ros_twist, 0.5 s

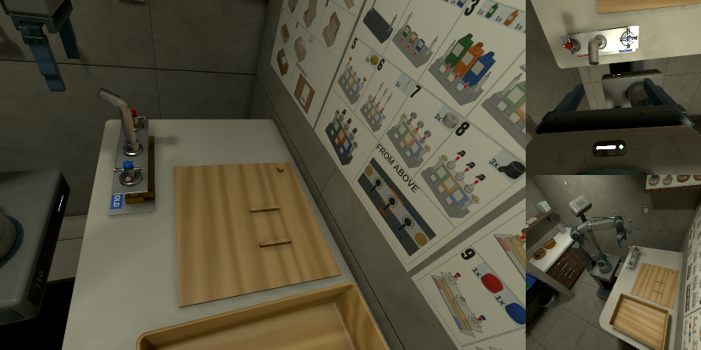R 286 134 1187, 0 0 -100, -2 -100 0, 110. Base. Camera 447 -379 1432, 33 63 -70, 94 -28 19

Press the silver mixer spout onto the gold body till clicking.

finished: true
